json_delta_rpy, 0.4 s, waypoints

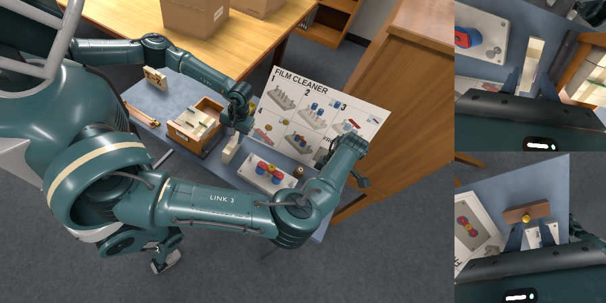R 548 -442 112, -2 -1 -100, -97 -26 2, 33. L 457 -123 101, -1 0 -100, -34 94 0, 42. Base. Camera 74 -459 771, 40 38 -83, 76 -65 7

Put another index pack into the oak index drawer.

{"right": {"position": {"x": 0.0, "y": 0.0, "z": 0.2}}, "left": {"position": {"x": 1.1, "y": -1.0, "z": -38.0}, "rotation": {"roll": -0.1, "pitch": -0.2, "yaw": 0.0}}, "base": {"forward": -0.1, "left": -0.2, "turn_left": 0.0}}
